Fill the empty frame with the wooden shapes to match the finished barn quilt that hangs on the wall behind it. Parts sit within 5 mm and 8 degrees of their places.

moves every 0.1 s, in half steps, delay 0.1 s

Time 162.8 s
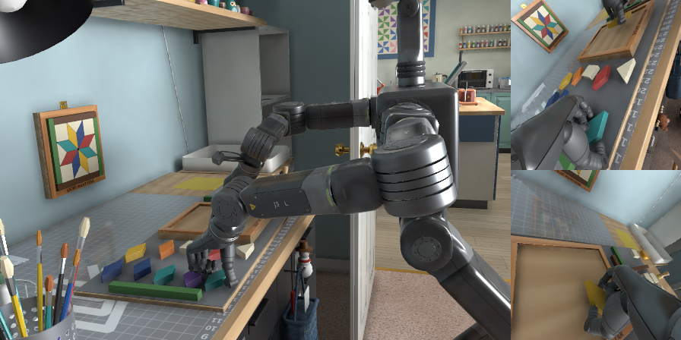C513 R481600549497600498452500588018t517524607i517569608m506545563r490543556l478542551e524544600 L476610462500600500561500421029t516484607i516422607m506456574r490460566l479461560e550542400

L501510503
L502498501
hold
hold
L501498503
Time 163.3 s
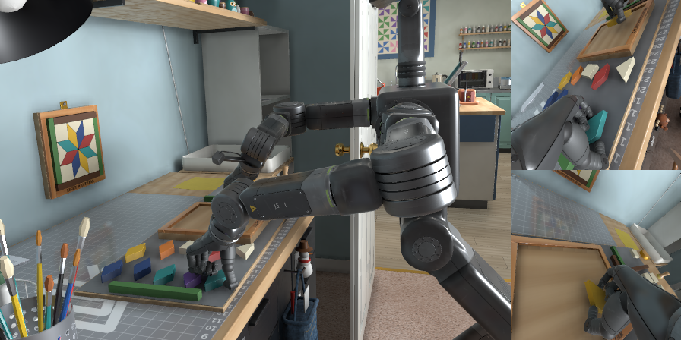C513 R481600549497600498452500588018t517524607i517569608m506545563r490543556l478542551e524544600 L476610462500600500561500421029t516483607i516422607m506456574r490460566l479461560e550542400

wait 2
R502500501497492503500 L501496503t501496499i500502500
R502504501496484507500e503488518 Lt501494499i501508500
R504508501496486505500e502482513 Li501511501
R503508503e499482497 Li500505500
R501512503 Li500504500
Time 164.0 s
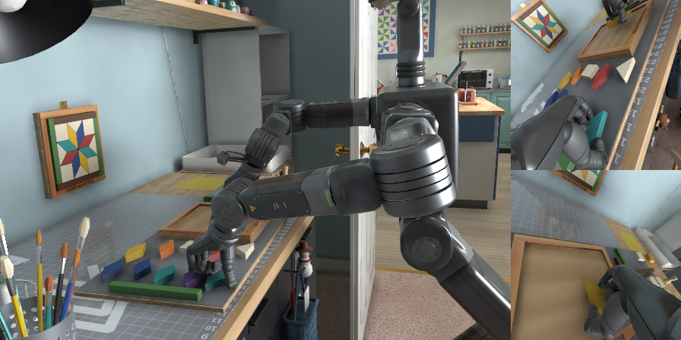C513 R481601548494600496446500584018t517524607i517569608m506545563r490543556l478542551e525542603 L476610463500600500561500421021t517479606i517429607m506456574r490460566l479461560e550542400

R502516501 Lt500501500
R502516501 Lt500497499i501506498m500500497r500500498l500500498
R502512501 Lt500493498i501509496r500500497
R501508503 Lt500492498m500500497l501500497
Rt500508497i502492497 Lt501490497i502511496m500500497r500500497
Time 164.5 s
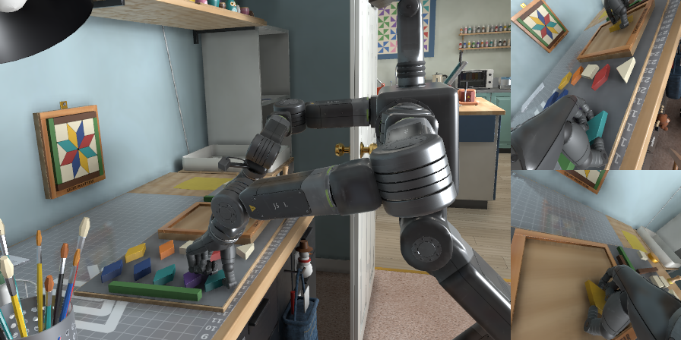C513 R481605548494600496446500584018t517524607i517569608m506545563r490543556l478542551e525543602 L476610462500600500561500421018t517478606i517432607m506456572r490460564l479461558e550542400

Rt500503499i501497499 L501496503m500500497r500500497l501499497
Rt500499500i500501500 Lm500500497r500500497
Rt500498500 L501496503m500500497r500500497l500500498
Rt500497500i499502500 Lm500500497r500500497l500500498
R502498501i499502500
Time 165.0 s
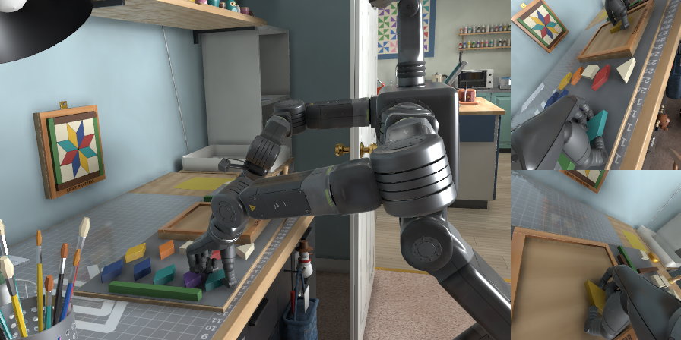C513 R481606549494600496446500584020t517523607i517571608m506545563r490543556l478542551e525544602 L476610463500600500561500421018t517477607i517432608m506456568r490460560l479460555e550542400

Rt499497500i499503500 Lm500500497r500499498l500499498
Rm500499504r500498502l500499501
Rm500499506r500498506l501498505
Rm500500507r500500505l500498504 L502496501m500499499r499499499l500499499
Rm500500506r500499504l501499506 L502492501
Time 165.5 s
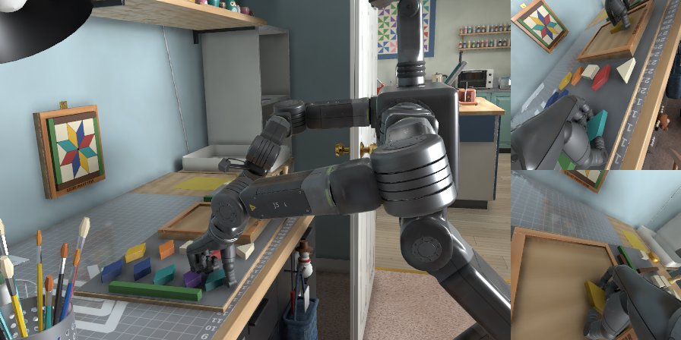C513 R481606548494600496446500584024t516519607i516574608m506544566r490541558l478541552e525544602 L476610463500600500561500421018t518477607i517432608m506456564r491459557l479459552e550542400

Rm500500505r500500502 L503476503
R501494503m500500504r500500502l501499504 L502456507r500499499
R503480503r500500502l500500502 L498440527500502500500
R506464508500494500500r500499503 L494434555500504500500
R518460529502474501500r500500502 L490454593501506498500
